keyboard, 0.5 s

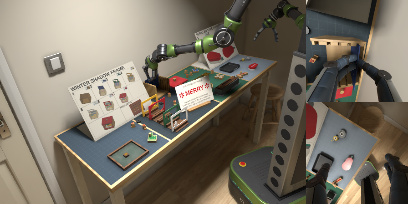R 768 574 1742, -4 99 12, 98 6 -17, 126, tips 0 -75 146, 12 74 147, -12 74 147. L -82 655 1417, -20 96 19, -71 -28 64, 0, tips 0 7 145, 12 -7 146, -12 -7 146. Base. Camera 1590, -5 51 86, 100 9 0

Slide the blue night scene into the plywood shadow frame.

L> f4 s1 i1 j1
